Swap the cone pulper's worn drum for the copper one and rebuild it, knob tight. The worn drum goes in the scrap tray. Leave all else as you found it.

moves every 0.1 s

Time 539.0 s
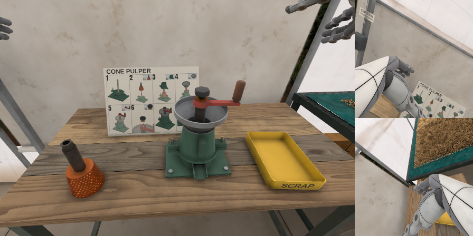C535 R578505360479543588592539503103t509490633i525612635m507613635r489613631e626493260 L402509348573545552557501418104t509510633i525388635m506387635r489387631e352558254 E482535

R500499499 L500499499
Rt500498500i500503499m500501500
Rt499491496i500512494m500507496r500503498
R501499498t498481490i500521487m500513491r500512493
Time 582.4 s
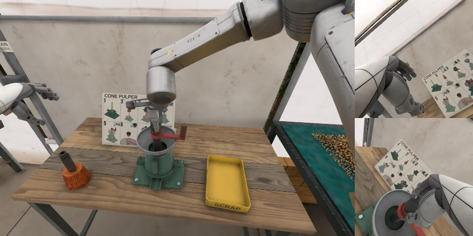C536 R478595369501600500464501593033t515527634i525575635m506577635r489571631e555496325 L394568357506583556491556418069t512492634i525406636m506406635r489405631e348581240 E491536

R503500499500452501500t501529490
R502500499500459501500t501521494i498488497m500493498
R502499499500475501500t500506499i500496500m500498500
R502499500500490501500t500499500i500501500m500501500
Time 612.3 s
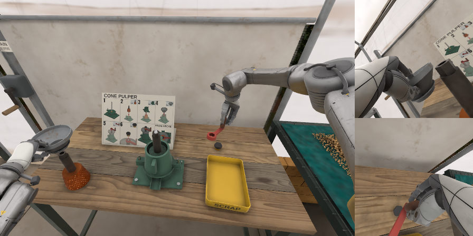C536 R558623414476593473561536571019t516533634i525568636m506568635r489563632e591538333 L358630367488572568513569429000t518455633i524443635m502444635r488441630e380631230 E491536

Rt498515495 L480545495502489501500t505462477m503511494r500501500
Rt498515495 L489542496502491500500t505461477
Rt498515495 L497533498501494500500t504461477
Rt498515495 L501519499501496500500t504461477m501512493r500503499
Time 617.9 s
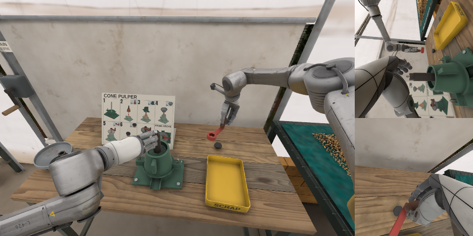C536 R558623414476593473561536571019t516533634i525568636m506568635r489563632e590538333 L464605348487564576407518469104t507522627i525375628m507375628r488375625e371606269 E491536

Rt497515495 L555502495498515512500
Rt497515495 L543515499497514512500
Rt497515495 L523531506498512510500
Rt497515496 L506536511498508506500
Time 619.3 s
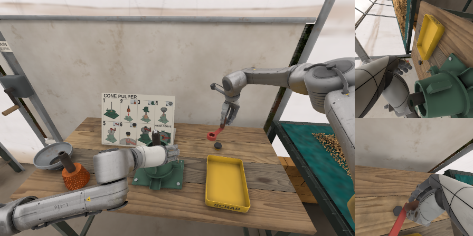C536 R558623414476593473561536571019t516533634i525568636m506568635r489563632e590538333 L479620354491564576401500489104t507522627i525375628m507375628r488374625e380604282 E491536

Rt497515495
Rt497515495
Rt497515495m501495498 L500500499
Rt497515495 L500501500
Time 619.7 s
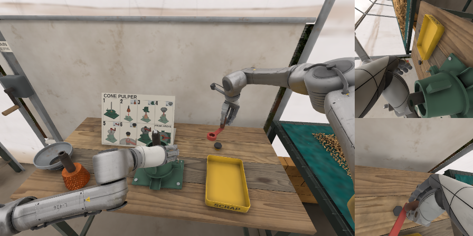C536 R558623414476593473561536571019t516533634i525567636m507568635r489563632e590538333 L478620354491564576401500489104t507522627i525375628m507375628r488374625e380604282 E491536

Rt497515495 L499505506
Rt497516495i499490497 L498510513
Rt497516495 L497514517
Rt497516495 L497516518
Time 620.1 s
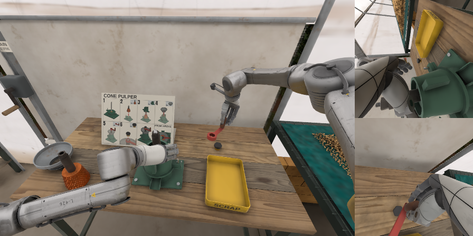C536 R558623414476593473561536571019t516532634i526567636m507568635r489563632e590538333 L478625360491564576401500488104t507522627i525375628m507375628r488374625e380605282 E491536

Rt497516495 L497516519
Rt497516495 L497516518
Rt498516495 L498512515
Rt498516495 L498508510
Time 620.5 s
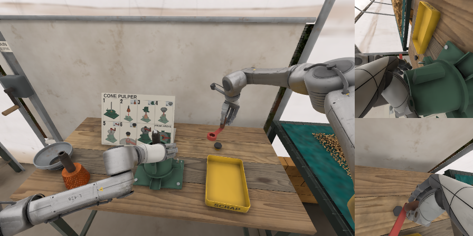C536 R558623414476593473561536571019t516532634i526567636m507568635r489563632e590538333 L477631368491564576401500489104t507522627i525375628m507375628r488374625e382606283 E491536

Rt498516495 L499503504
Rt498516495 L499501500
Rt498516495
Rt498516495 Lt500499500i500503502m500501501r501503502
Rt498516495 Lt501496502i500506504m500505504r501507504
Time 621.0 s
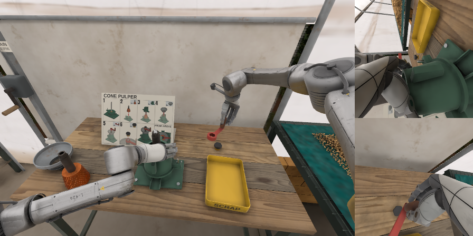C536 R558623414476593473561536571019t516532634i526567636m507568635r489563632e590538333 L477632368491564576401500489104t507522627i525376628m507376628r488375625e383607283 E491536

Rt498516495 Lt501493504i500509506m500508506r500510505
Rt498516495 Lt501490505i500511505m500510506r500511505
Rt498516495 Lt501494503i500512504m500511504r500511503
Rt498516495 Lt499510495i500507502m500511501r500511501
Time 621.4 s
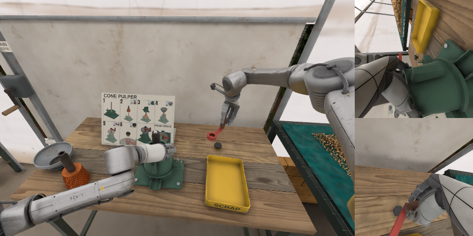C536 R558623414476593473561536571019t516532634i526567636m507568635r489563632e590538333 L477632368491564576401500489104t508516630i525384634m507385634r489386631e383607283 E491536

Rt498516495 Lt499511495i500502501m500511500r500506500
Rt498516495 Lt499492503i499509503m500501501r500501500
Rt498516495 Lt499471508i499520504m500504501r500498500
Rt499516495 Lt499456508i499528504m500509501
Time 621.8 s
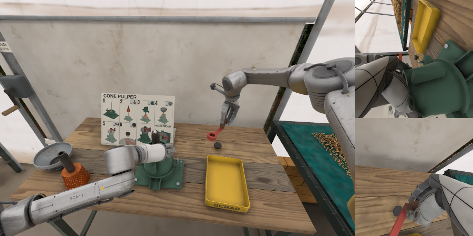C536 R558623414476593473561536571019t516532634i526567636m507568635r489563632e590538333 L477632368491564576401500489104t508516631i525389635m507392636r489393631e383607283 E491536

Rt499516495 Lt498465505i499529504m500513500
Rt499516495 Lt499461500i498536500m500522498r500502500
Rt499516495 Lt499462500r500506500
Rt499516495 Lt498463500r500508500
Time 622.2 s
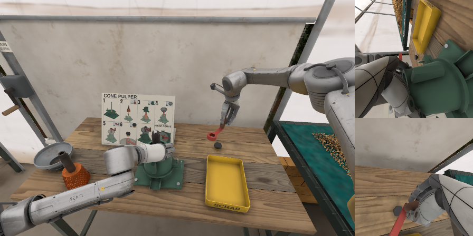C536 R558623414476593473561536571019t516532634i526567636m507568635r489563632e590538333 L477632368491564576401501488099t509507633i525391635m507392635r489394631e383607283 E491536

Rt499516495 Lt497464499i498536500m500524498r500507501
Rt499516495 L500499499t497468500i499535501m500523499
Rt499516495 L500493499t496469500
Rt499516495m499495498 L500485499t496470500
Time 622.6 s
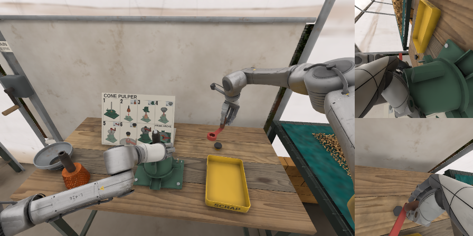C536 R558623414476593473561536571019t516532634i526567636m507568635r489563632e590538333 L477631368491564576401501488100t509506633i526390634m507391635r489394631e383607283 E491536

Rt499516495 L500472499t495471500i498535501r500506501
Rt499516495 L500460498t495471500
Rt499516495 L499451496t495471500
Rt499516495 L499449497t494471500m498523499r501506501
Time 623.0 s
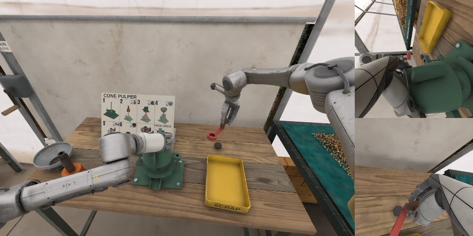C536 R558623413476593473561536571019t516532634i526567636m506568635r489563632e590538332 L477616368491564576401500488099t509506633i527390634m508391635r489394631e381599287 E491536

Rt499516495 L499451498t494472500
Rt499516495 L500453499t494472500
Rt499516495 L500452499t494473499
Rt499516495 L500452498t493473499
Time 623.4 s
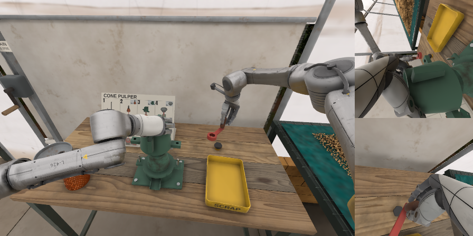C536 R558623413476593473561536571019t516532634i526567636m506568635r489563632e590538332 L477597368491564576401500489099t509506633i527390634m508391635r490393631e379585293 E491536

Rt499516495 L500452497t493474499
Rt500516495 L499453497t493475499r500506501
Rt500516495 L498453499500499500500t492476499
Rt500516495 L493456502500498500500t492476499
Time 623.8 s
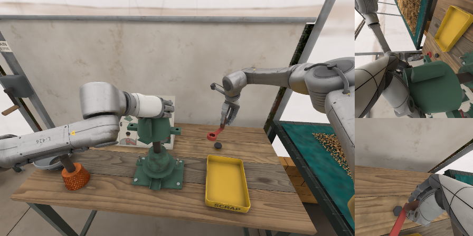C536 R558623413476593473561536571019t516532634i526567636m506568635r489563632e590538332 L476579369490564576401500488099t509506633i527390634m507391635r490393631e378571298 E491536

Rt500516495 L481469510500494500500t492476499
Rt500516495 L467485518500489500500t492476499i496535501
Rt500516495 L457500524500486500500t492476499r501506501
Rt500516495 L453510523501485500500t492476499
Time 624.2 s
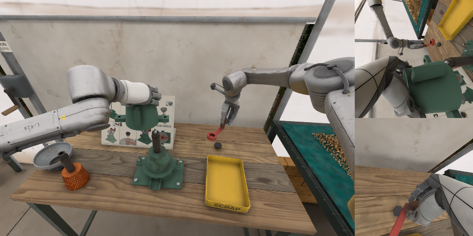C536 R558623413476593473561536571019t516532634i526567636m506568635r489563632e590538332 L462575377479565573404500473099t509506633i527390634m507391635r490393631e375565296 E491536

Rt500516495 L451516516501484500500t492477499
Rt500516495 L450517507501484500500t492477499m500523499r500505501
Rt500516495 L450516496501484500500t492477499i496536501
Rt500516495 L451516488500484500500t492477499
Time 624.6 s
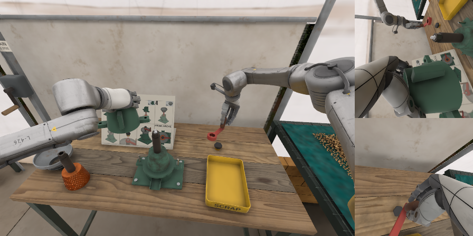C536 R558623413476593473561536571019t516532634i526567636m506568635r489563632e591538332 L441583379463564567413500452099t509506633i527390634m508391635r490393632e369571288 E491536

Rt500516495 L457523483500483500500t492477499
Rt500516495 L464533482500483501500t492477499
Rt500516495 L475543486500484501500t492477499e498530485
Rt500516495 L482549490500484501500t492477499e505534490
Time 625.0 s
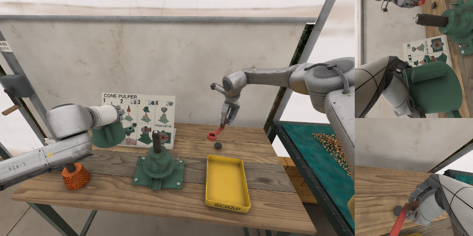C536 R559623414476593473561536571019t516532634i526567636m506568635r489563632e591538333 L426598374449564557426500433099t509506633i527390634m508391635r490393632e364580279 E491536

Rt500516495 L490553493500485500500t492477499e512539494
Rt500516495 L494555494500486500500t492477499e516540495
Rt500516495 L497555495500486500500t492476499r501505501e519539497
Rt500516495i498490496 L498553496500487501500t492476499e522537498
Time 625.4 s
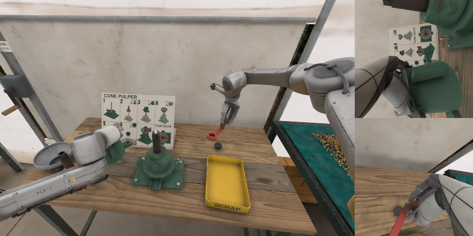C536 R558623413476593473561536571019t516532634i526567636m506568635r489563632e591538332 L423621372438565545442500419099t509506633i527390634m508391635r490393632e369596276 E491536

Rt500516495 L500553498500488501500t492476499e523536499
Rt500516495 L501549498501489500500t493476499r500503500e523531499
Rt500516496i498490497m500496499 L502539498501491500500t493476499e519524500
Rt500516495 L502526498500494500500t493476499e515515501
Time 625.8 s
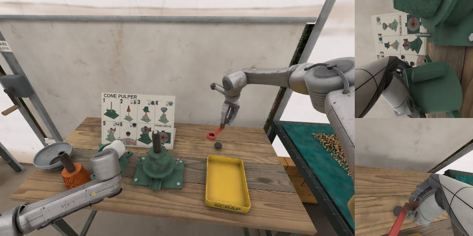C536 R558623413476593473561536571019t516533634i525568635m506568635r489563632e591538332 L422640371432564535455500411099t509506633i527390634m508391635r490392632e378609274 E491536

Rt500516495 L502511499500497500500t493476499r500505501
Rt500515495 L502502498t493476499
Rt500515495m500495498 Lt493476499m500522499
Rt500515495 Lt493476499i495537501r500504500
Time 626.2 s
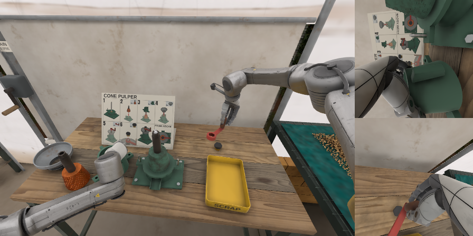C536 R558623413476593473561536571019t516533634i525568635m506568635r489563632e591538332 L422643371431564534456500410099t509506633i527390634m508391635r490393632e380611274 E491536

Rt500515495 L500499498t493476500
Rt500515495 L500506499502500500500t493476500
Rt500515495 L500513499503500500500t493475500m499522500
Rt500515495 L500514498503500500500t493474500m499523500r501505501
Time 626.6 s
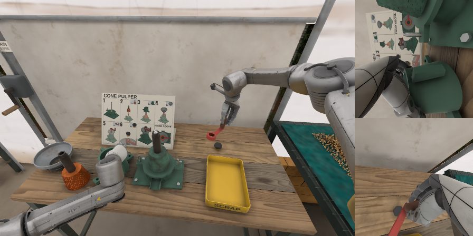C536 R558623413476593473561536571019t516533634i525568635m506568635r489563632e591538332 L422647372431563535456503410099t509506633i526390634m508391636r490393631e380613273 E491536

Rt500515495 L500512498t494481501i497528502m500517500r501504501
Rt500515496 L500507498t498494501i499509502m500506500r500501500
Rt500515496 Lt500501500i501500500m501500500r500499500
Rt500515496 Li500499500m500499500
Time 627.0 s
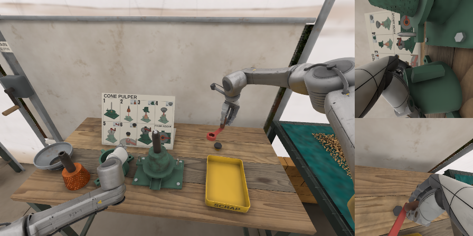C536 R558623414476593473561536571019t516533634i525568635m506568635r489563632e590538333 L422649372431563536456504410103t509509633i526389634m508390636r490392632e381615272 E491536

Rt500516495 L500501499r500499500
Rt500516495 Lt500499501i500500501m500499500r500499500
Rt500516495 Lt500501500i500498500m501497499r500496500
Rt500515495 Lt499504499i500495499m500493497r500493498
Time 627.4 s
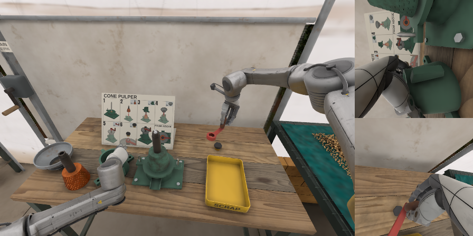C536 R558624414476593473561536571019t516533634i525568635m506568635r489563632e590538333 L422650372431563536456504410104t509511632i526386634m508387635r490389632e381615272 E491536

Rt500515495 Lt499507497i499493497m499491495r499491496
Rt500515495 Lt499511494i499491495m499490494r499490494
Rt500515495 Lt499510494i499490493m499490493r499490494
Rt500515495 Lt500505497i499489492m499494496
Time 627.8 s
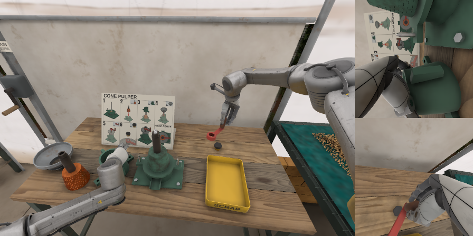C536 R558624414476593473561536571019t516533634i525568635m506568635r489563632e590538333 L422650372431563536456503410104t507522626i525376629m507375627r489376625e381615272 E491536

Rt500515496 Li500493494m499498499
Rt499515496 Li500501499m500501501
Rt499515496 L501498498i500504502
Rt500516495 L508491494t500499500m500501501
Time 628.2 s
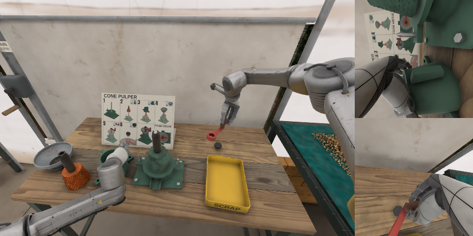C536 R558623414476593473561536571019t516533634i525568635m506568635r489563632e590538333 L422650372431563536456503410104t507523626i525375627m507375628r489374624e381615272 E491536

Rt499516495 L517483490
Rt499516495 L526475486e509499512
Rt499516495 L529471483500501501500
Rt499516495 L526466484499504500500
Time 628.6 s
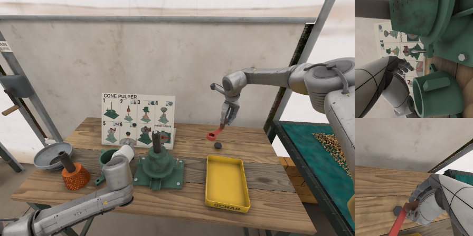C536 R558623414476593473561536571019t516533634i525568635m506568635r489563632e590538333 L433639366431563537455504411104t507521627i525376627m507375628r489374624e384615275 E491536

Rt499516495 L521461487498509499500t500498501i500501501m500502501r500502501
Rt499516495 L512457490497514499500t501495503i500505503m500506503r500505504
Rt499516495 L506457493496517499500t501492505i500508505m500509505r500508505e478470506
Rt499516495 L503459495496518499500t501490506i500510506m500510506r500510506e474465505
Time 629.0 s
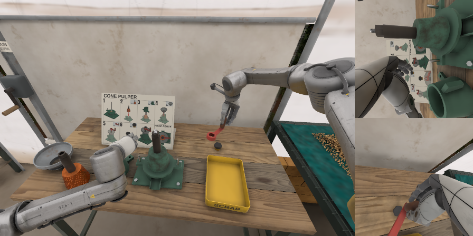C536 R558624414476593473561536571019t516533634i525568635m506568635r489563632e590538333 L438623363441565547438500422104t508516630i525381631m507382632r489381628e379608278 E491536

Rt499516495 L503461496496519498500t501495502i500511505m500511504r500511504
Rt499516495 L507465495496519498500t500501499i500512503m500511502r500511502
Rt499516495 L511468495496519498500t500500499i500511501m500511500r500511501
Rt499516495 L516471494496519498500t500497501i500509500m500510500r500510500
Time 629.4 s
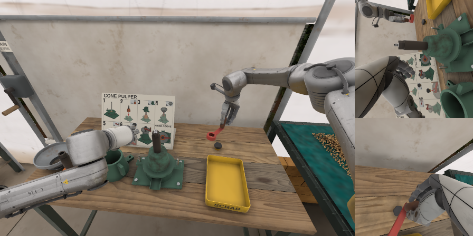C536 R558623414476593473561536571019t516533634i525568635m506568635r489563632e590538333 L443609362457569558419498442100t508513631i525396635m506397635r489395631e370594279 E491536

Rt499516495 L520474494496519498500t501492503i500508500m500510500r500510500
Rt499516495 L524476493496520498500t501491502i500509500m500511500r500510500
Rt499516495 L525478493496519498500t501492501i500510500m500511500r500511500
Rt499516495 L528479493496519497500t501493500i500511500m500511500r500511500
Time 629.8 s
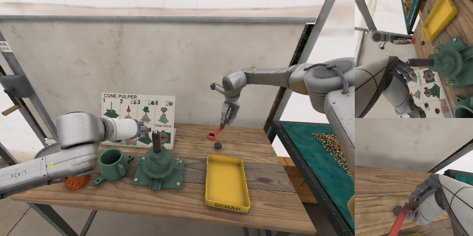C536 R558623414476593473561536571019t516533634i525568635m506568635r489563632e590538333 L454600360475573563406497466077t510502634i525408635m506410635r489409631e367583282 E491536

Rt499516495 L530481493495519497500t501492500i500511500m500511500r500511500
Rt499516495 L531482494495520498500t501491500i500510500m500505500r500505500
Rt499516495 L531484495496519498500t502490500i500505500m500505500r500505500
Rt499516495 L531488498496519498500t502489500i500504500r500504500
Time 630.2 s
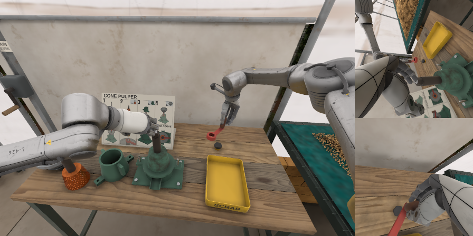C536 R558623414476593473561536571019t516533634i525568635m506568635r489563632e590538333 L468593358494578563400498493056t512491634i525419635m506419635r489417631e369573288 E491536

Rt499516495 L529494501496517498500t502489500i500502500
Rt499516495 L522501506497513498500t502489500
Rt499516495 L514508508498508498500t500495500i500503500m500502500
Rt499516495 L505507506t501485498i500509498m500505499
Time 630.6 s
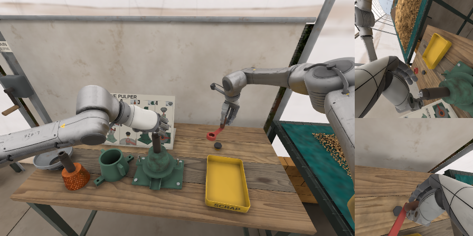C536 R558623414476593473561536571019t516533634i525568635m506568635r489563632e590538333 L476595361506580560400500510042t514480634i525422635m506421635r489420631e373570294 E491536

Rt499516495 Lt500499500i500499500m500499500
Rt499516495 Lt500500501m500498500
Rt499516495 L500499498
Rt499516495
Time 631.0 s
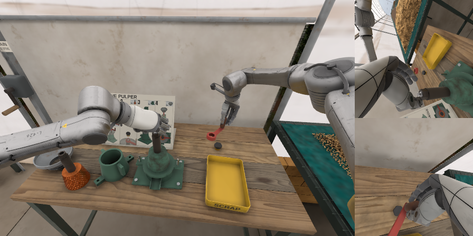C536 R558623414476593473561536571019t516533634i525568635m506568635r489563632e590538333 L476595361506580560400500510041t514478635i525420635m506420635r489420631e374570294 E491536

Rt499516495 Lt499504500i499495501m500504498r499501500
Rt499516495 Lt498513501i497484502m499518487r499515493
Rt499516495 Lt496524501i495475501m499531465r499532474
Rt499516495 Lt496526498i494475498m500526456r500534454
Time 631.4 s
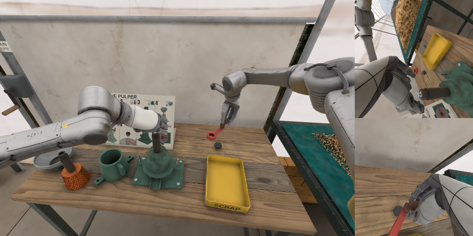C536 R558623414476593473561536571019t516533634i525568635m506568635r489563632e590538333 L476595361506580560400500510057t511496636i521398637m505447609r489446614e374570294 E491536

Rt499516495 Lt497519497i495484496m501512463r500519451
Rt499516495 Lm501503484r501505472
Rt499516495 Lm501501493r501499488
Rt499516495 Lm500500496r501500495
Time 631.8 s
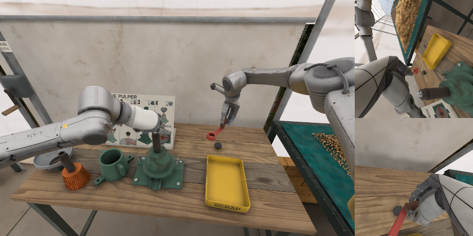C536 R558623414476593473561536571019t516533634i525568635m506568635r489563632e590538333 L476595361506580560400500510071t509510633i517392636m507454584r489457575e374570294 E491536

Rt499516495 L499500499t501496501i500499500
Rt499516495 L500506503500501500500t501492501i499502500r500500498
Rt499516495i499490497 L500512507t502489501i500506500
Rt499516495 L501516511500502500500t502489500i500509500
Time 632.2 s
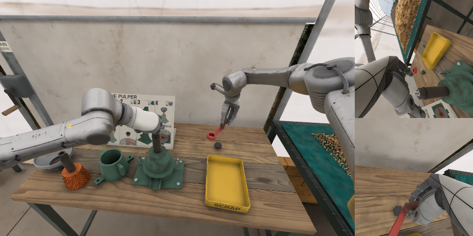C536 R558623414476593473561536571019t516533634i525568635m506568635r489563632e590538333 L477598363507580559401500511062t510502634i516395636m506453580r489457571e374571294 E491536

Rt499516495 L500516512t502490500i500510500
Rt499516495 L500514509500502500500t502490500i500510500
Rt499516495 L500509505t502490500i500510500
Rt499516495 L500504501t502489500i500510499
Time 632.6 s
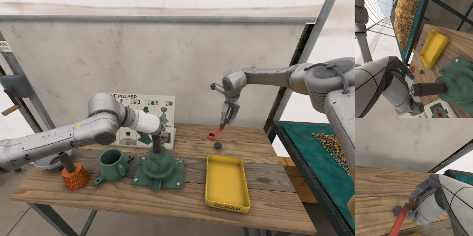C536 R558623413476593473561536571019t516533634i525568635m506568635r489563632e590538333 L477604367508580559401500513040t512488634i517410636m506453580r489457571e376574295 E491536

Rt499516495 L499500499t502490500i500510499
Rt499516495 Lt500501500i500501500
Rt499516495 Lt500492499i500509499m500500498r500500499
Rt499516495 Lt500503500i500501500m501500500r500500501
